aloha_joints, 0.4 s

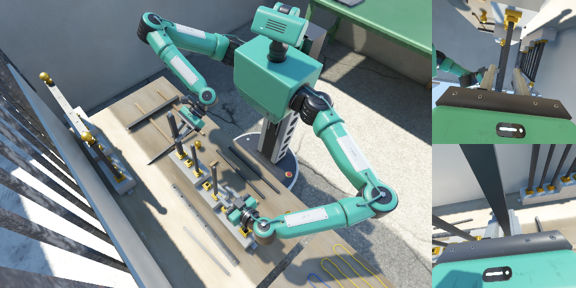R joints 122 24 -111 128 -131 83 -68, 567 -50 283, 87 0 -49, 0 -100 0, 20. L joints 90 68 -97 99 -15 59 -90, 567 242 220, -1 -96 -26, 100 -1 0, 36. Torso joints 590. Base. Camera 805 517 1121, -34 -43 -84, -76 65 -3
[1.565, 1.182, -1.698, 1.721, -0.257, 1.023, -1.564, 0.32, 2.134, 0.420, -1.943, 2.235, -2.285, 1.442, -1.190, 0.18, 0.590, 0.000, 0.000, 0.000]

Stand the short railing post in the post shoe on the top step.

[1.565, 1.183, -1.698, 1.722, -0.257, 1.023, -1.564, 0.32, 2.117, 0.413, -1.953, 2.237, -2.307, 1.445, -1.174, 0.00, 0.590, 0.000, 0.000, 0.000]
